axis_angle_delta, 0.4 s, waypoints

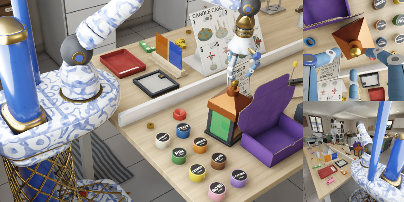R 496 -359 282, 0 -1 -100, -70 72 0, 56, tips 0 -38 146, 31 18 146, -31 18 146. Base. Camera -476 -1129 1043, 49 64 -60, 80 -60 2

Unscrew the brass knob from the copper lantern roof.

position: -0.3 0.0 -1.5; gripper: 4.2; thumb: 0.0 0.5 0.1; index: -0.7 -0.4 0.0; middle: 0.7 -0.4 0.0
base: 0.0 0.0 0.0
